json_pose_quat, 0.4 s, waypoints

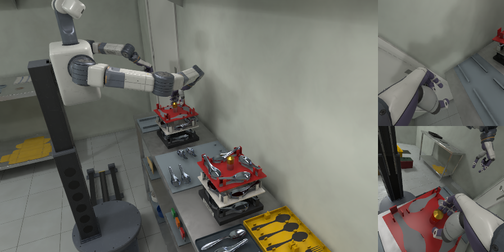R 540 -82 224, -23 -10 -97, -42 91 0, 46, tips 15 17 124, 21 78 125, 4 78 125, -13 77 122, -27 80 109. L 492 303 290, 0 1 -100, -100 0 0, 19, tips 15 -23 124, 15 -70 126, 6 -43 73, -10 -40 66, -21 -39 59. Base. Camera 8 -1467 847, 35 81 -46, 90 -42 -5
{"right": {"position": [0.540, -0.082, 0.224], "rotation": [0.123, 0.214, -0.969, 0.025], "gripper": 0.046, "thumb": [0.015, 0.017, 0.124], "index": [0.021, 0.078, 0.125], "middle": [0.004, 0.078, 0.125], "ring": [-0.013, 0.077, 0.122], "little": [-0.027, 0.080, 0.109]}, "left": {"position": [0.492, 0.303, 0.290], "rotation": [0.001, -0.706, 0.709, 0.003], "gripper": 0.019, "thumb": [0.015, -0.023, 0.124], "index": [0.015, -0.070, 0.126], "middle": [0.006, -0.043, 0.073], "ring": [-0.010, -0.040, 0.066], "little": [-0.021, -0.039, 0.059]}, "base": [0.000, 0.000, 0.000]}

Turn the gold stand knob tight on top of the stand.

{"right": {"position": [0.493, -0.115, 0.224], "rotation": [0.121, 0.212, -0.969, 0.025], "gripper": 0.045, "index": [0.021, 0.077, 0.125], "middle": [0.004, 0.077, 0.125], "ring": [-0.012, 0.078, 0.121], "little": [-0.028, 0.079, 0.109]}, "left": {"position": [0.491, 0.303, 0.291], "gripper": 0.018, "middle": [0.006, -0.044, 0.073]}}
